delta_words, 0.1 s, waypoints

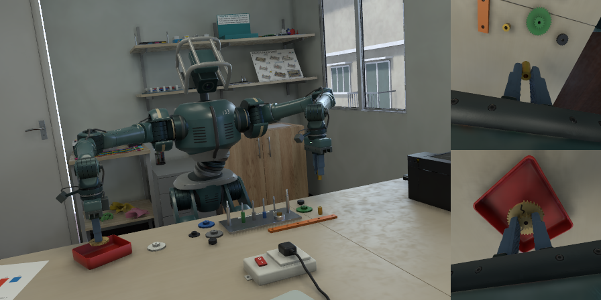R -423 415 1136, 0 100 0, -32 0 95, 20. L 301 344 1390, 0 100 0, -32 0 95, 14. Base. Camera 1233, -2 17 99, 100 10 0

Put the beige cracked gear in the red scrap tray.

R right 4 down 5 tipaway 0 close 5 L down 1 tipaway 0 close 4 B500500500
